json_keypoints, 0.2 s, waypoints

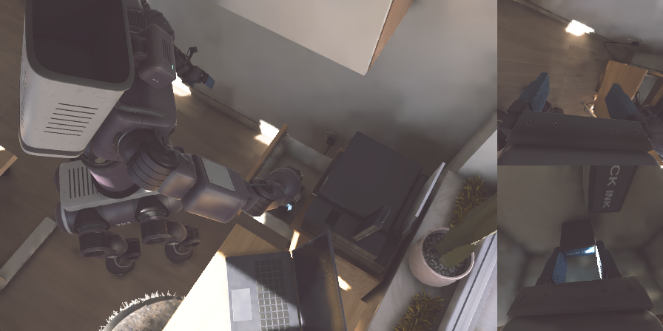R 620 -169 62, -18 -25 -95, 81 -59 0, 49. L 395 358 247, 51 -7 -86, 68 -58 45, 94. Camera 356 -801 1825, 8 43 -90, 98 -21 -1
{"right": {"points": [642.5, -139.8, 176.5, 592.5, -149.2, 62.5, 648.2, -189.7, 62.2]}, "left": {"points": [333.9, 366.1, 350.5, 433.5, 324.7, 273.0, 355.8, 390.5, 221.8]}}

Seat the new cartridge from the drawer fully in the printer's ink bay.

{"right": {"points": [644.1, -137.4, 187.5, 598.1, -149.8, 73.5, 645.7, -184.4, 73.3]}}
